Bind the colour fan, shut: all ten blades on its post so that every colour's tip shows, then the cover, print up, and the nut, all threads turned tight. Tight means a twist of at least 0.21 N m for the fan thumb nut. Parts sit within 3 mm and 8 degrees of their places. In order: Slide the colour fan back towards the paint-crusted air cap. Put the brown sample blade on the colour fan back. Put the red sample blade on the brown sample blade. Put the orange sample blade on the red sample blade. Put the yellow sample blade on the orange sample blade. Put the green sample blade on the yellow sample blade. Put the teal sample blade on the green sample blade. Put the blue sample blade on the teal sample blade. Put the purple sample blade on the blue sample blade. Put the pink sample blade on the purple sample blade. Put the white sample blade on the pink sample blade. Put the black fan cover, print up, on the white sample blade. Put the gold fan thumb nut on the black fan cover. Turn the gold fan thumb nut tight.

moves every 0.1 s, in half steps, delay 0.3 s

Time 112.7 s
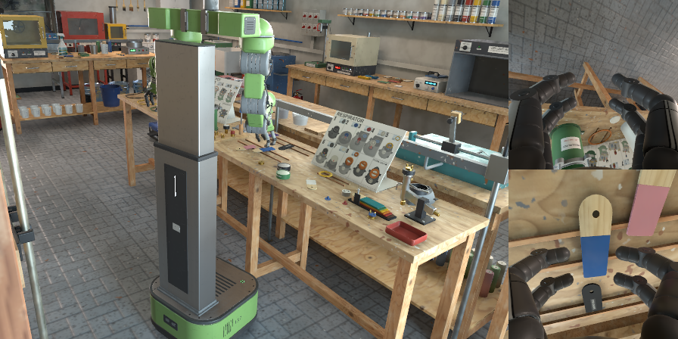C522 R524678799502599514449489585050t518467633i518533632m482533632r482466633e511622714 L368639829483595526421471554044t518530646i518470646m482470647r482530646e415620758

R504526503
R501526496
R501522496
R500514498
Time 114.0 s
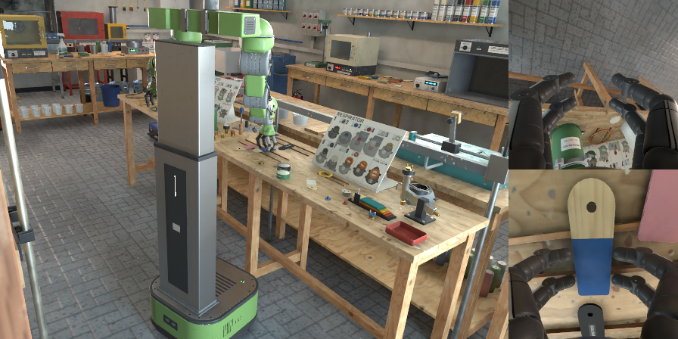C522 R525688802500600500450500586042t518471631i518529631m482529631r482471631e513617726 L368639829483595526421471554044t518530646i518470646m482470647r482530646e415620758

Rt500504499i500495498m500494498r500505498
Rt500503498i500494498
hold
Rm500495498
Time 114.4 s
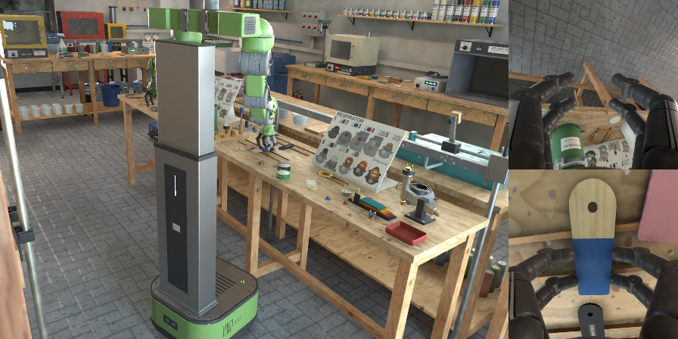C522 R525687802500600500450500586037t518473631i518527630m482526630r482473630e513617726 L368639829483595526421471554044t518530646i518470646m482470647r482530646e415620758

Rt500504498i500494498m500494498r500505498
Ri500493498r500506498
R501500496t500505498i500492497m500493497r500507498
R501488496
R503470492t500506497i500491496m500491496r500509497
R512446480507504497500t500507497i500490496m500490496r500510496
R526438458515508497500
R550454428530514493500t500508496i500488495m500488495r500512495
R570476405538518491500
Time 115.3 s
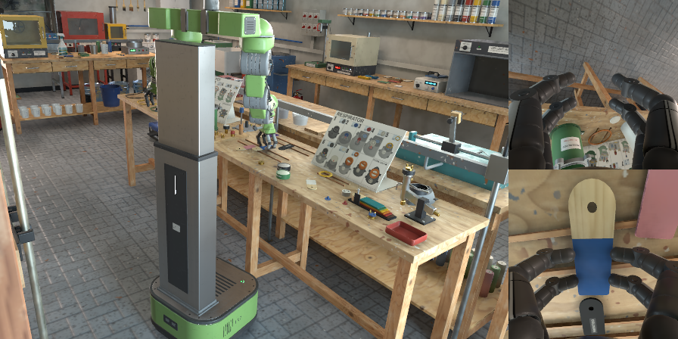C522 R527682800501600502450498587037t518473631i518527630m482526630r482473630e513618722 L368639829483595526421471554044t518530646i518470646m482470647r482530646e415620758

R580488395532522490500t500509496i500486494m500486494r500513495
R583488399522524492500
R583488401503526496500t500510496i500485494m500485494r500515494
R582486405487528504500t500511495i500484493m500484493r500516493
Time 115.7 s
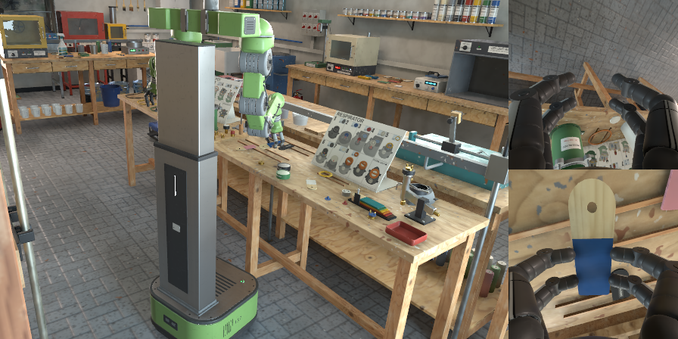C522 R540674783508597525461480590037t518473630i518527630m482526630r482474630e511628696 L368639829483595526421471554044t518530646i518470646m482470647r482530646e415620758

R582486405478530510500
R581486401473530513500t500512495i500482492m500482492r500517493
R578484396475530514500t500512494i500481491m500481491r500518492
R578484396484532511500
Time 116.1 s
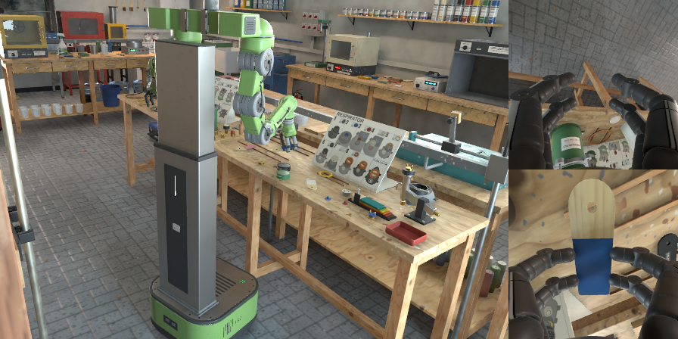C522 R557672763510598519480483597037t518473631i518527630m482526630r482474630e512629688 L368639829483595526421471554044t518530646i518470646m482470647r482530646e414620758

R580486397491534506500
R580488397493534503500
R576494394496534499500
R573500391496534499500
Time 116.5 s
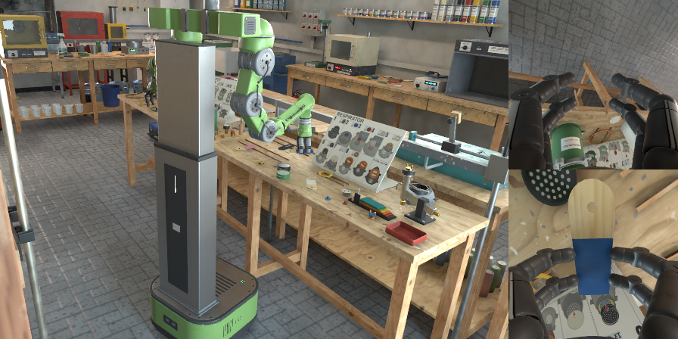C522 R574669742504600506503494600037t518473631i518526630m482526630r482474630e516626687 L369639829483595526421471554044t518530646i518470646m482470647r482530646e415620758

R565502386498534500500
R558502382498534498500
R556502380499534494500
R556502382500534490500
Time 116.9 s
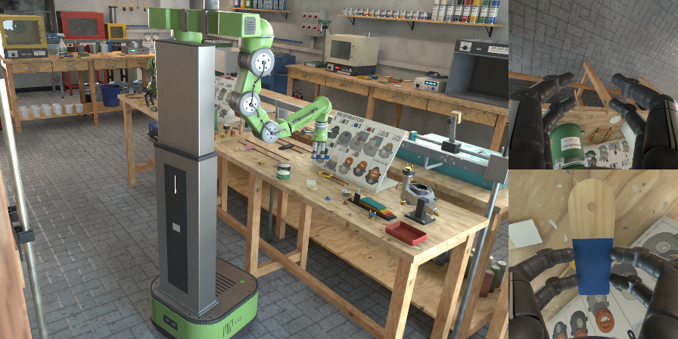C522 R589668719504600504527495596037t518473631i518526630m482526630r482474630e519625683 L369639829483595526421471554044t518530646i518470646m482470647r482530646e415620758

R556502384501532486500
R556504384501532484500
R554504382500532480500
R552502379498530477500
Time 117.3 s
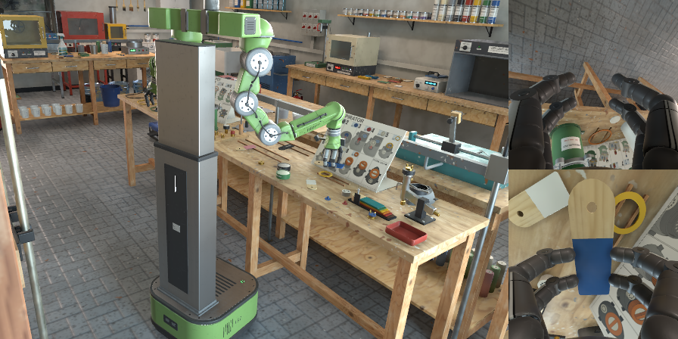C522 R601669695511599503549492587037t518473631i518526630m482526630r482474630e521627679 L369639829483595526421471554044t518530646i518470646m482470647r482530646e414620758

R550502379496528479500
R548502379496526487500
R548502379499526506500
R550502379502524525500
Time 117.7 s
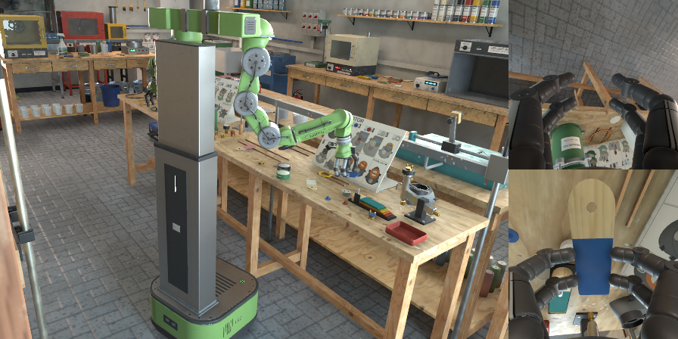C522 R612669670525597499565484574037t518473631i518526630m482526630r482474630e522628675 L369639829483595526421471554044t518530646i518470646m482470647r482530646e414620758

R553502388504522533500
R548506403506518534500
R532514437504512521500
R511518472
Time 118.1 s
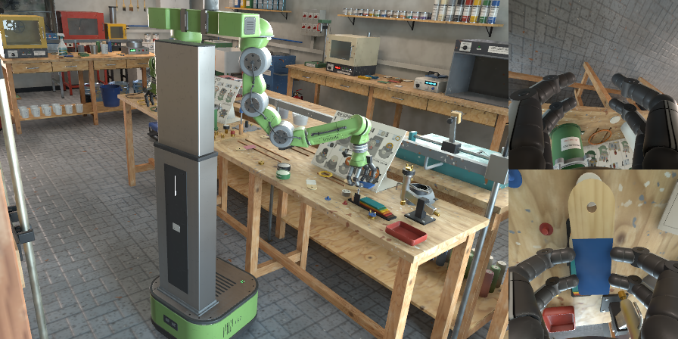C522 R622670645511599497578493562037t518473631i518526630m482526630r482474630e542621666 L369639829483595526421471554044t518530646i518470646m482470647r482530646e414620758

R499514494
hold
Re500488500
hold
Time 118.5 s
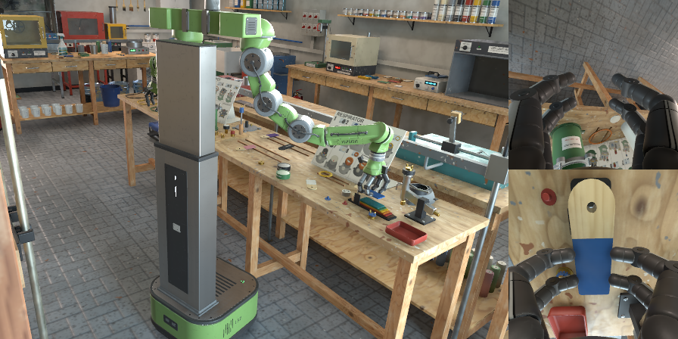C522 R627674637501600499582499557037t518473631i518526630m482526630r482474630e552615661 L369639828483595526421471554044t518530646i518470646m482470647r482530646e415620758

hold
R498504498
R496510499
R496520501
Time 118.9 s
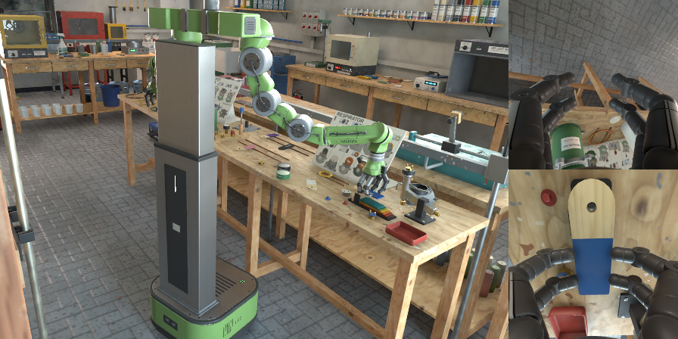C522 R627674637502600499582499557037t518473631i518526630m482526630r482474630e552615661 L369639829483595526421471554044t518530646i518470646m482470647r482530646e415620758

R496532501
R498536500i500482493m500485493
R500528498t500510496i500486495m500499500r500502500
R498516500500500500500t500503498i500495498m500504502r500496502
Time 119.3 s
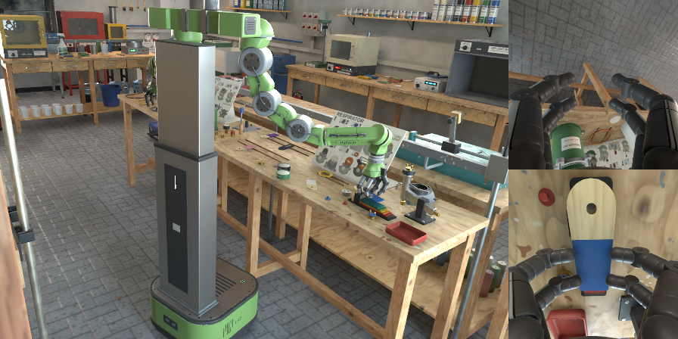C522 R626678637502600499582499557037t518473630i518526630m482512624r482488624e552616661 L369639829483595526421471554044t518530646i518470646m482470647r482530646e415620758

R498504500t500499500i500500499m500506503r500494503
Rt500497501i500501499m500506502r500494502
Rt500497502i500502500m500505502r500495502
Rt500496500i500503500m500505501r500495501
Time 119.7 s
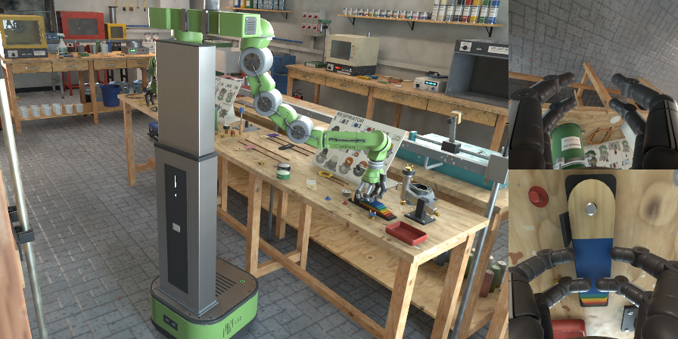C522 R626682637502600499582499557037t518473630i518526630m482512624r482488624e552616661 L369639829483595526421471554044t518530646i518470646m482470647r482530646e415620758

Rt500494503i500508505m500514505r500486505
Rt500496501i500506503m500515505r500486505
Rt500498501i500503501m500513505r500487505
Ri500500499
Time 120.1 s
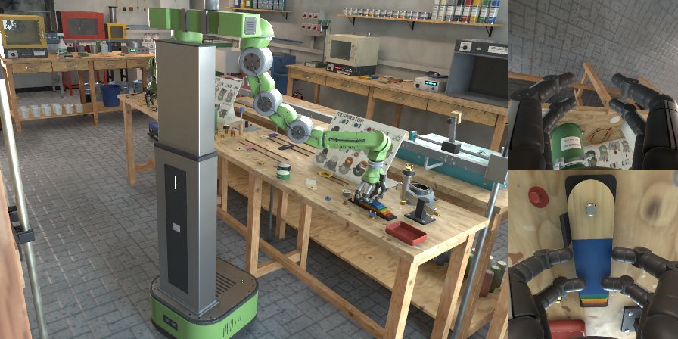C522 R626682637502600499582499557045t518469631i518529631m482519626r482481627e552616661 L369639829483595526421471554044t518530646i518470646m482470647r482530646e415620758

Rm500504501r500494502
Rm500502501
hold
hold
